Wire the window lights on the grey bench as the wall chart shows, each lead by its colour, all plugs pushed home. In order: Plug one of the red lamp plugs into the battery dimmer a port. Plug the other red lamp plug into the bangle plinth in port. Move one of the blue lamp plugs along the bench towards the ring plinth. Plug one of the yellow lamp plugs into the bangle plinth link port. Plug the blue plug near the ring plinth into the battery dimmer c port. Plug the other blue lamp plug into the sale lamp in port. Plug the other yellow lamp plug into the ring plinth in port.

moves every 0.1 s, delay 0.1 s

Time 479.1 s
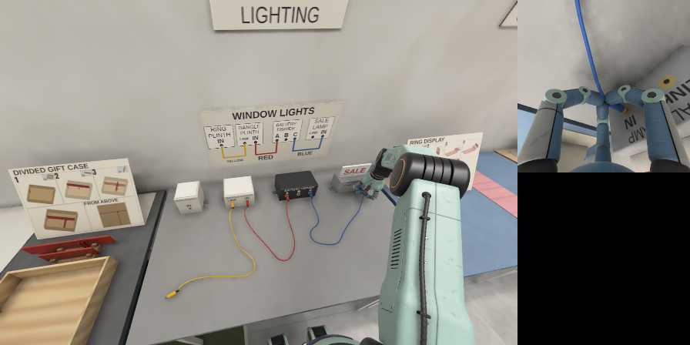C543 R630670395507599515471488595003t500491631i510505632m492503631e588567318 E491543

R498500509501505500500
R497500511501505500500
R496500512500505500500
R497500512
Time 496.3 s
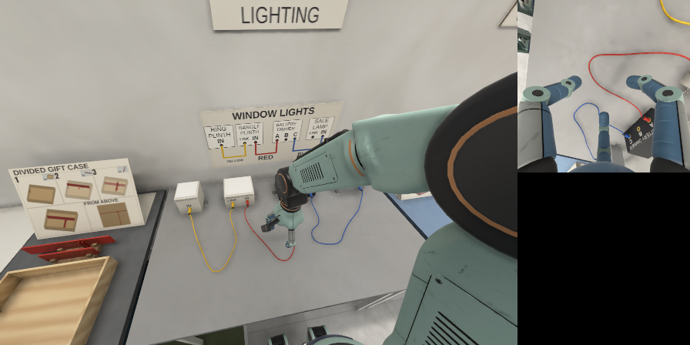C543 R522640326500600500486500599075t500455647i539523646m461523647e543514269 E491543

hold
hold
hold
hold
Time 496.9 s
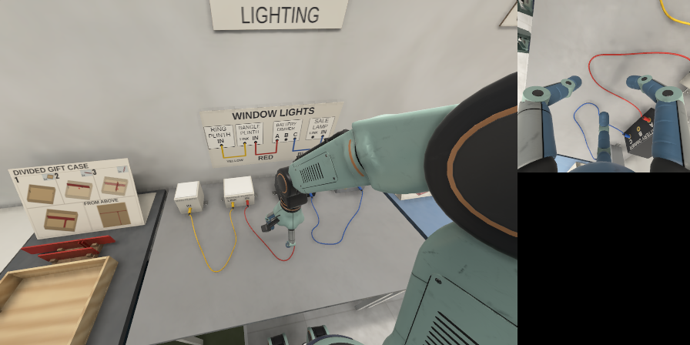C543 R521640326500600500486500599075t500455647i539523646m461523647e543515269 E491543

done
